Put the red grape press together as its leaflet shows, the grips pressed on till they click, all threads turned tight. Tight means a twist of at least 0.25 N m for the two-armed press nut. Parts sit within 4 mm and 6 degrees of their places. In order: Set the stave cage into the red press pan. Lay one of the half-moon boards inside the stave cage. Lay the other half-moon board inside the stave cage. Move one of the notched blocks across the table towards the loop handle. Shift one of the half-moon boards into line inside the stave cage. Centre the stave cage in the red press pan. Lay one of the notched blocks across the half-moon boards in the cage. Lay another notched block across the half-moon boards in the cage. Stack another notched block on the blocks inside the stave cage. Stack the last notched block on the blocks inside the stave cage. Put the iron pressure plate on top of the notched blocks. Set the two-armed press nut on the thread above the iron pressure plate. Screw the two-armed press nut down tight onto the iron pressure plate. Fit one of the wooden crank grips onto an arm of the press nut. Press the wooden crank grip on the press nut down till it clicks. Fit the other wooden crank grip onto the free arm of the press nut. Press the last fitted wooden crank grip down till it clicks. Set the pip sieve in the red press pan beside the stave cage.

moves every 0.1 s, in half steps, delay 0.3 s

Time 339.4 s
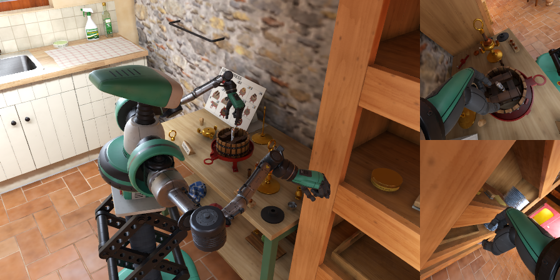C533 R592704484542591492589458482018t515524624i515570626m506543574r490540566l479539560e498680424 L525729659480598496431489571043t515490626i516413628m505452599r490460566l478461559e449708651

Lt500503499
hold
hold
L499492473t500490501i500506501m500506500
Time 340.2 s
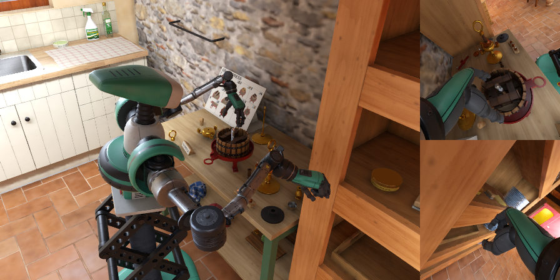C533 R593704484541591492589458482018t515524624i515570626m506543574r490540566l479539560e498680424 L525728655480598496431489571094t515507624i524398625m506397625r490460566l478461559e448708651

L503476393501492496500t500493500i500510500m500511500e497514492
L506480392501492496500t500492500i500501500m500502500r500500499
L509484393501490496500t500498500i500501500m500501500r500499500
L513492392501490496500t500498500i500502500m500502500r500499500
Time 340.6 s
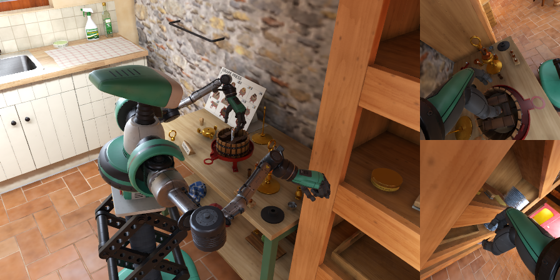C533 R592704484542591492589458482018t515524624i515570626m506543574r490540566l479539560e498680424 L526723634483598496427490567063t515492624i524414625m506413625r490460566l478461559e445713650

L515496393500492494500t500492499i500507499m500507499r500500498l501499498
L522502393500492494500t500499500i500501500m500501500r500501500l501500500
L527510395501490496500t500503500i500499500m501500500
L532520400501490496500i500498500m500499500r500500501l500500501
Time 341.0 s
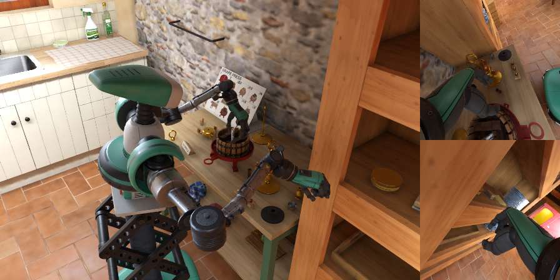C533 R592704484541591492589458482018t515524624i515570626m506543574r490540566l479539560e498680424 L528721610487599496422492562055t515487624i524417625m506417625r490459566l478461559e449716647

L536528403502492495500t500503500
L541536407502492493500
L545542412502490493500
L550550419502490495500
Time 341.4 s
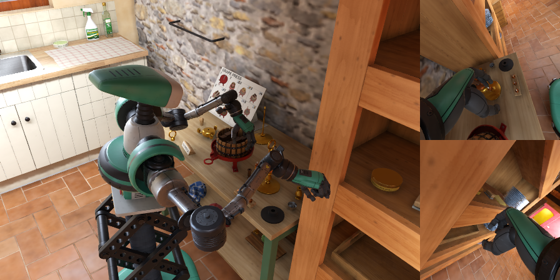C533 R592704484541591492589458482018t515524624i515570626m506543574r490540566l479539560e498680424 L534724588490599496418494556055t515488624i524418625m506418625r490460566l479461559e457720639

L554556424502490495500
L555560428502492493500
L556562431502492493500
L555564434502490495500
